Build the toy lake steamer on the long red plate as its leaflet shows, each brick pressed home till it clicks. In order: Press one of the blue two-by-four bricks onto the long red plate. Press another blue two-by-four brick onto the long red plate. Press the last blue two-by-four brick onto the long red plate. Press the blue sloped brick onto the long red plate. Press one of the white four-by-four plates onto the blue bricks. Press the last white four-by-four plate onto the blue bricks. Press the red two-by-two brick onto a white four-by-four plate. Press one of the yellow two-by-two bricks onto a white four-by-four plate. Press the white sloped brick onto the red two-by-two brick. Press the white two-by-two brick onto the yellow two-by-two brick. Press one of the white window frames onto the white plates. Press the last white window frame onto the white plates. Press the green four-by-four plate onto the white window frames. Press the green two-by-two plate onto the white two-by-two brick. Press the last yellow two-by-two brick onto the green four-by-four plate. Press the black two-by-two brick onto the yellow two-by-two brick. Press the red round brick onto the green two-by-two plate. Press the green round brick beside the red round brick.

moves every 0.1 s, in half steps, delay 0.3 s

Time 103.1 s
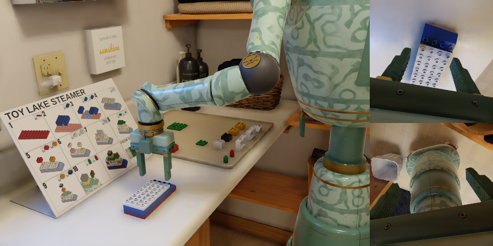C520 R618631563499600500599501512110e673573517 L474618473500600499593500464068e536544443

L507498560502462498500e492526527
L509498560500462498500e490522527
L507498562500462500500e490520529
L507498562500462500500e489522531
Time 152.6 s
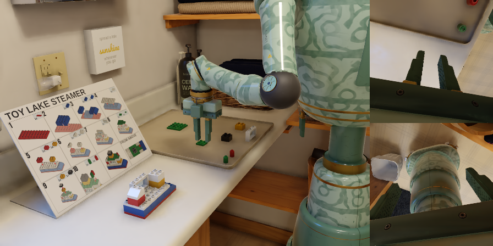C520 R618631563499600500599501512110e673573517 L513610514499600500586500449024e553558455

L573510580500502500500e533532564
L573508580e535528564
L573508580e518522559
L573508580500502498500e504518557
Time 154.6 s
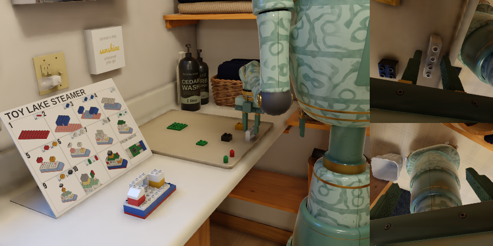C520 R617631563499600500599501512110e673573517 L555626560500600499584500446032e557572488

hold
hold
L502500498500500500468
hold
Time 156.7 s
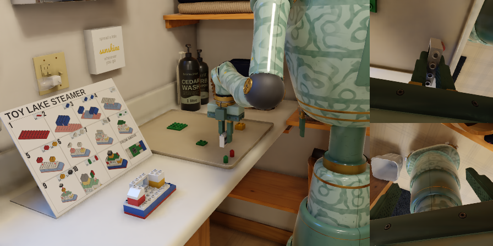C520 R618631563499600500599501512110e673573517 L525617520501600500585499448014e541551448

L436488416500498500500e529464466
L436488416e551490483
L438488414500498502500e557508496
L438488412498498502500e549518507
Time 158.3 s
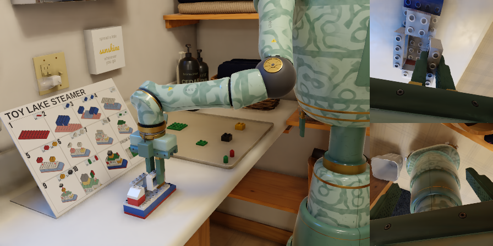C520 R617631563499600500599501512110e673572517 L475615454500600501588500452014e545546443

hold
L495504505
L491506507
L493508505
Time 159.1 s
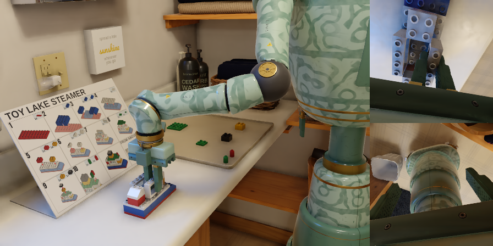C520 R617631563499600500599501512110e673573517 L474620455500600500588500452014e544548445

L500504502
L500508502
L500510500
L500516500
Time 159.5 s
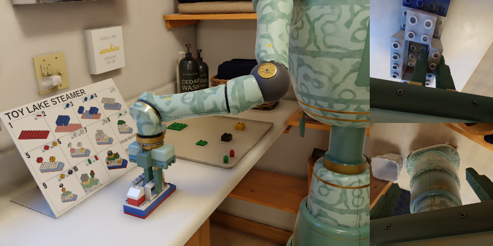C520 R618631563499600500599501512110e673573517 L474621455500600500588500452014e544549445

L500520500
hold
hold
L502508500
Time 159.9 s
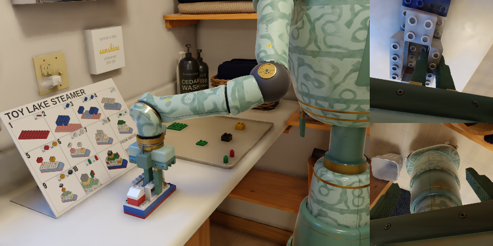C520 R618631563499600500599501512110e673573517 L474622455500600500588500452014e543549446

L502502500
hold
hold
hold
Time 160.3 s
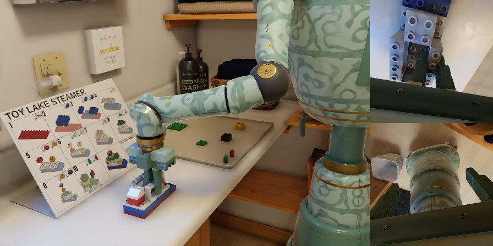C520 R618631563499600500599501512110e673573517 L474622455500600500588500452014e543549446

L500502500500500500510
hold
hold
hold
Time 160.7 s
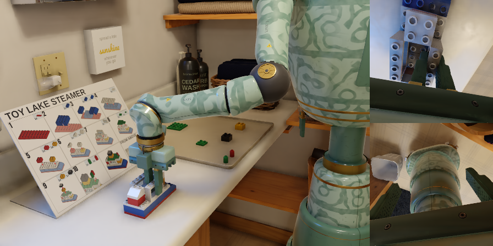C520 R618631563499600500599501512110e673573517 L474622455500600500588500452014e543549446

L500486500
L500466500
L501444508e505482482
L503424521e503476478
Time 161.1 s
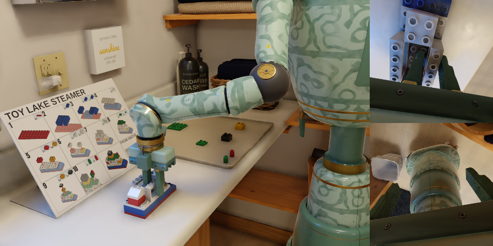C520 R618631563499600500599501512110e673573517 L474622455500600500588500452024e543549446

L505430547e494478483
L507454578e484492496
L507480600500502498500e476508511
L508498608e470518522
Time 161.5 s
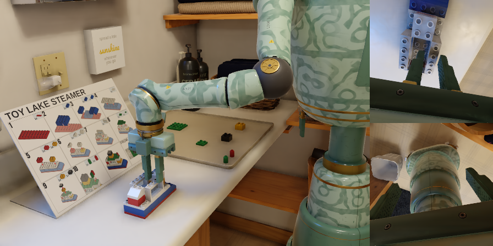C520 R618631563499600500599501512110e673572517 L474609458499600499588500452024e544544441

L508506608e467522530
L508508606e464522535
L508508606500502500500e462524539
L508508606e461524543
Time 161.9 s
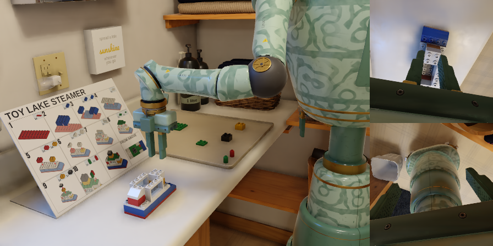C520 R618631563499600500599501512110e673573517 L476605477500600499587500451024e540546444

L508506608502502500500e460524549
L508506606e460524555
L511508605e461524561
L509508604502502498500e462522565
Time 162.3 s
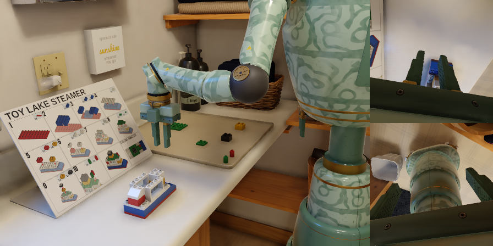C520 R618631563499600500599501512110e673572517 L478607503500600499587500450024e530552455

L508506606e463520571
L510506607e467520576
L510506607500502500500e472518581
L508508606e477516586
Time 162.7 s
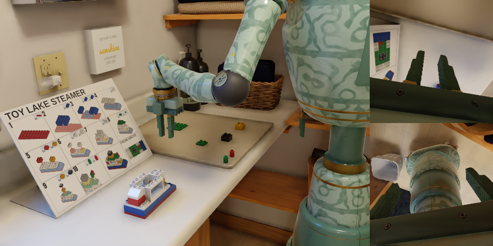C520 R618631563499600500599501512110e673572517 L480609526500600500586500449024e521557469

L508508606e483512588
L508506606e487508591
L509506604502502500500e492504592
L511506605e496500594
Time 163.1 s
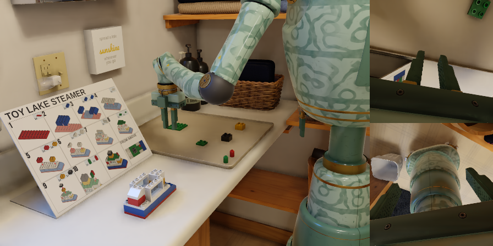C520 R618631563499600500599501512110e673573517 L482611549500600499586499449024e516561488

L510508607502502500500e500494597
L510508607e503488600
L509508602
L510508595502502500500
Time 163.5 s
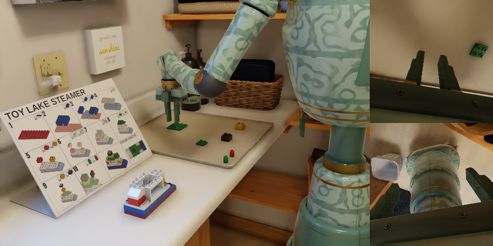C520 R617631563499600500599501512110e673573517 L484613569500600499585499448024e515561504

L509512576
L507516552
L504516527
L502508510
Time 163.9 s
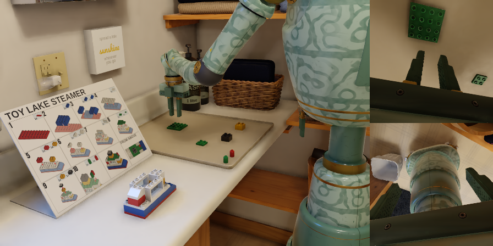C520 R618631563499600500599501512110e673573517 L486615591500600499585499447024e515556526

hold
hold
hold
L500500498502500500540
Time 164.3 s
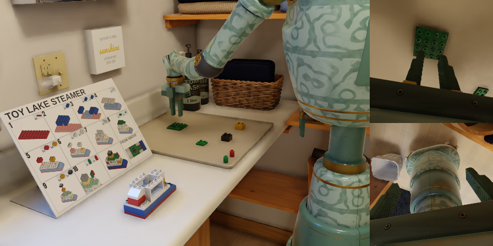C520 R618631563499600500599501512110e673573517 L486617598500600499585499447024e516553534

L500500498500500500540
L500500498500500500538
hold
hold
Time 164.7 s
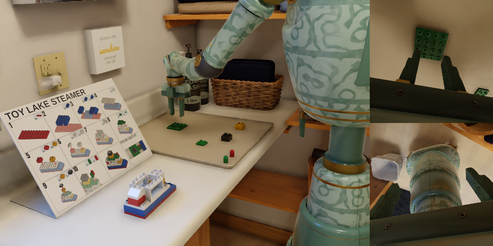C520 R618631563499600500599501512110e673573517 L486617598500600500585500447064e516554533

hold
L500510502500498500500
L497532506500494500500
L497544508500494500500
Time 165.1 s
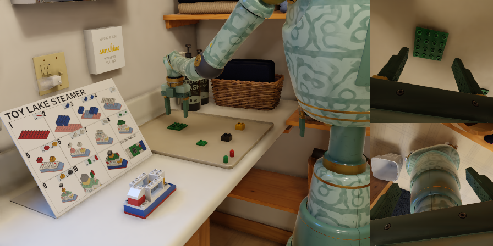C520 R618631563499600500599501512110e673573517 L486617598500600500585500447074e516554533

L499542504
L500532500
L500520500
L500512500
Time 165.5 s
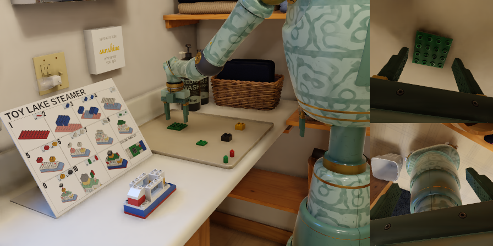C520 R617631563499600500599501512110e673573517 L486625599500600500586499450074e517552536

hold
hold
hold
L500498498500500500460
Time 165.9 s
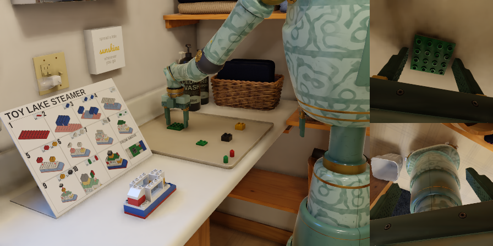C520 R618631563499600500599501512110e673573517 L486629599500600500586500450074e517551538

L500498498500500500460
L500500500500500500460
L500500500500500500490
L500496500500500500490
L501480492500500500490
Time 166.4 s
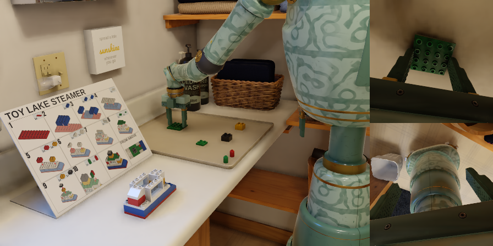C520 R618631563499600500599501512110e673573517 L486629599500600500586500450056e517551538

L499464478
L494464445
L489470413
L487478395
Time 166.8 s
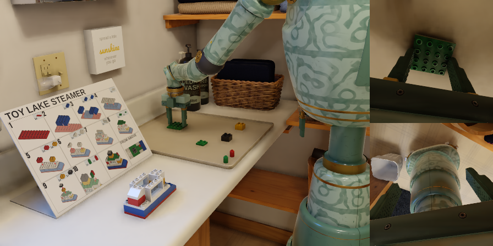C520 R618631563499600500599501512110e673573517 L486626598500600500586500450056e517554534

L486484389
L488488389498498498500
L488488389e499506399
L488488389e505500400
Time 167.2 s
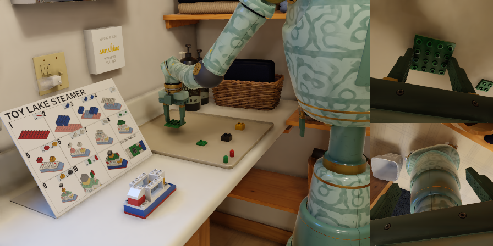C520 R618631563499600500599501512110e673573517 L484620583500600501586501450057e515559517

L486488387e505492400
L486488389e506486402
L488488389e512482407
L488488389498498500500e519478410
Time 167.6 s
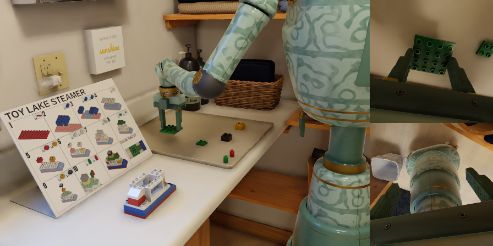C520 R618631563499600500599501512110e673573517 L481617556500600501587500450056e514560489

L488488389e525476415
L488488389e528476421
L488488389e531474426
L486486391e532472432
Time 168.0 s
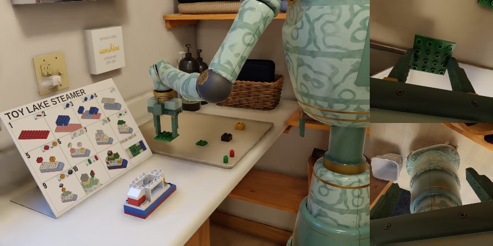C520 R617631563499600500599501512110e673572517 L478614532500600500587500451056e518555470

L486486391e535472439
L488488391500498500500e537472443
L488488391e536472449
L488486391e535472455
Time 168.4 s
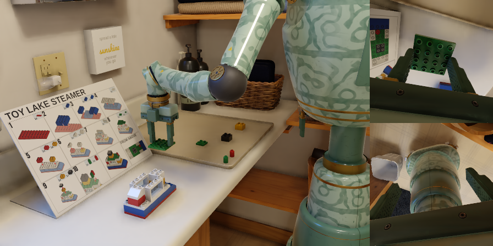C520 R618631563499600500599501512110e673572517 L475611509500600500587500451056e525549454

L488486391e532474460
L488488391e529476466
L488490393e531490480
L488492403e529504494
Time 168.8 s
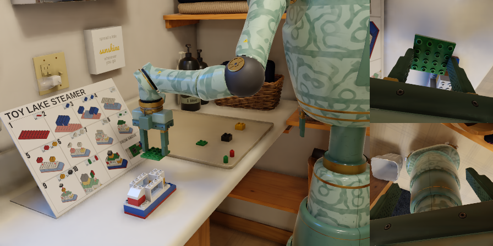C520 R618631563499600500599501512110e673573517 L472608485500600501588500452056e532543444

L492498420e518504499
L495510449
L498518475
L499514492
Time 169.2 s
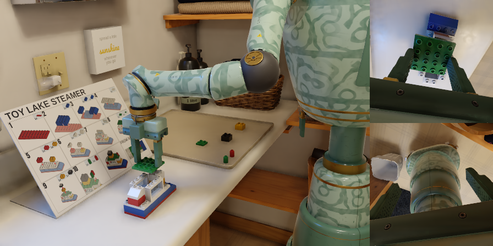C520 R618631563499600500599501512110e673573517 L469607465500600501588500452056e537542442

L500504498
hold
hold
L502504500
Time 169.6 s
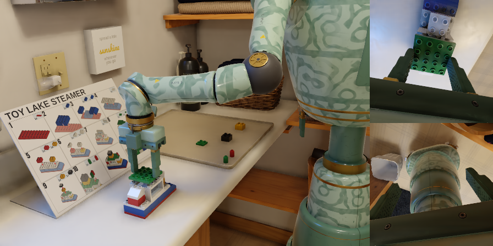C520 R617631563499600500599501512110e673572517 L468609458500600500588500452056e538543442

L502510500498500502500
L502510502
L500506502
L500504500
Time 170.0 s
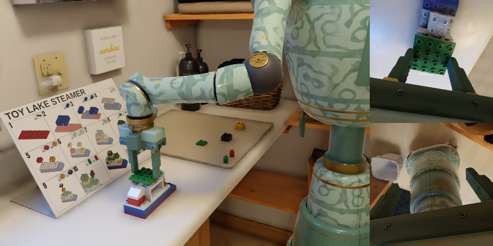C520 R618631563499600500599501512110e673572517 L469610458500600500588500452056e538543442

L500504500
L500508500
L500512500
L500518500
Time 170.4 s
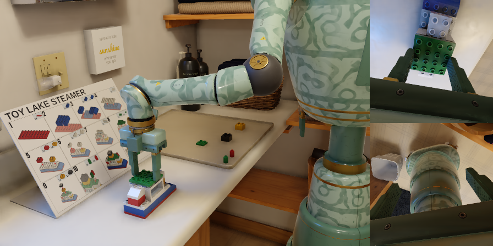C520 R618631563499600500599501512110e673572517 L469611458500600499588500452056e539544443

L500522500
L500524500
L500522500
L500522500
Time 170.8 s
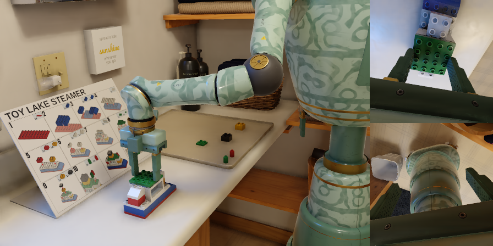C520 R618631563499600500599501512110e673572517 L469612458499600499588501452056e538544443

L500520500
L500512500
L502504500
L502502500
hold
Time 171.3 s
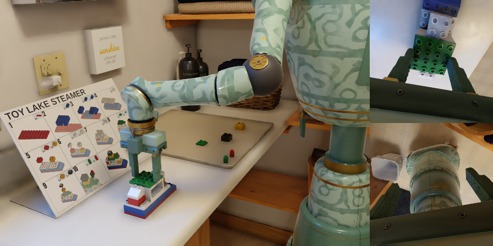C520 R618631563499600500599501512110e673572517 L469612458499600499588500452056e538544443

hold
L500502500500500498511
hold
L500500500
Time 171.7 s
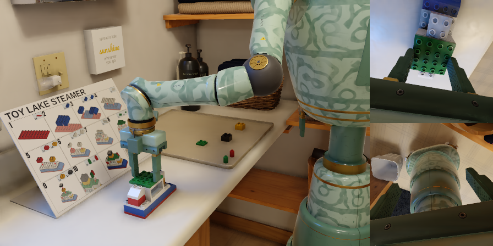C520 R618631563499600500599501512110e673572517 L469612458499600499588500452056e539544443

hold
L503488505
L504474511
L514470530e509496493
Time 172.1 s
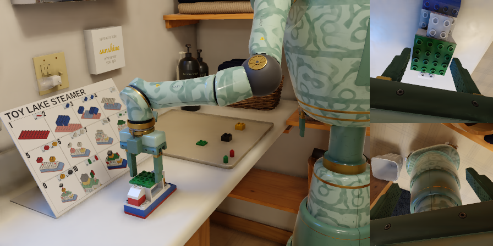C520 R618631563499600500599501512110e673572517 L469612458500600499588500452067e538544443

L527480561e512506502
L536494584500502500500e511514508
L539502595502504500500e506518513
L540508597502504498500e501522518
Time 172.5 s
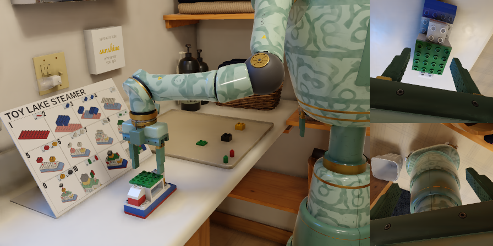C520 R617631563499600500599500512110e673572517 L471608463500600499588500452067e539543442

L541508595e496522524
L539508595500504500500e494524527
L539508595500504500500e491526531
L541508595e487528534
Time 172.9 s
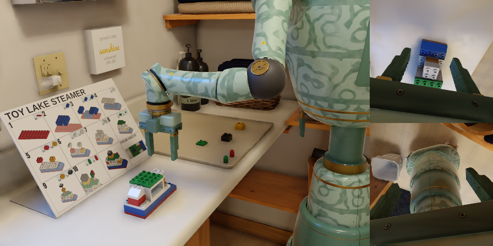C520 R617631563499600500599501512110e673573517 L481609485500600499587500450067e541548446

L541508595502504498500e486530538
L541508595e485530544
L541508595500504500500e484530550
L541508595500504500500e484532554
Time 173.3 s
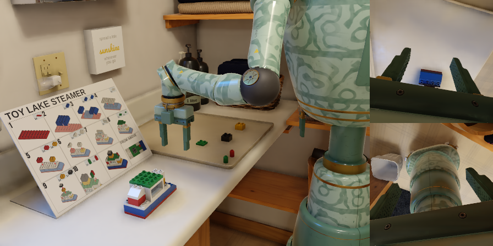C520 R618631563499600500599501512110e673573517 L489611506500600500585500448067e539554453

L541508595e487532561
L539508595502502498500e490532565
L539508595502504498500e494530570
L539508591500504500500
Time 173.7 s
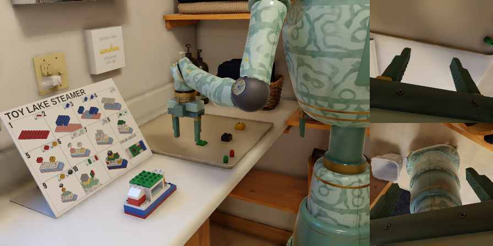C520 R618631563499600500599501512110e673573517 L497612524500600499584500446067e536559461

L536508584500504500500
L528512567
L520516545
L511514524
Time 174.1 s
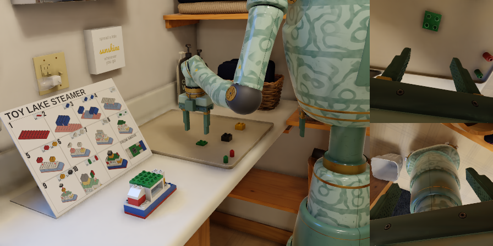C520 R618631563499600500599501512110e673573517 L507615546500600499582500443067e534567480

hold
L502500500
hold
hold
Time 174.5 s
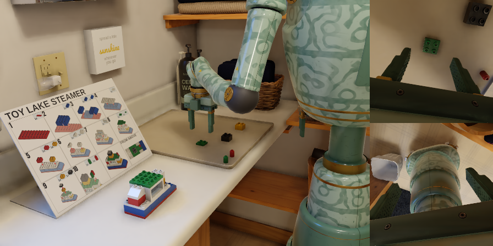C520 R618631563499600500599501512110e673573517 L509617552500600500582500443067e535568485

L500500500500500500475
hold
hold
hold
L500510500
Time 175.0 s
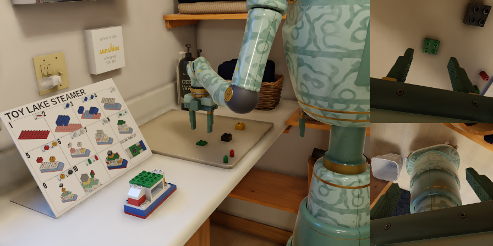C520 R618631563499600500599501512110e673573517 L509617553500600500582500443042e535568485

L500532500
L498544500
L498540500
L500532500
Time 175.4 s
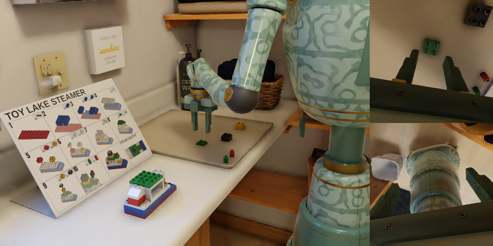C520 R618631563499600500599501512110e673573517 L509619553500600500582500443042e535568485

L502522500
L500512500
hold
hold
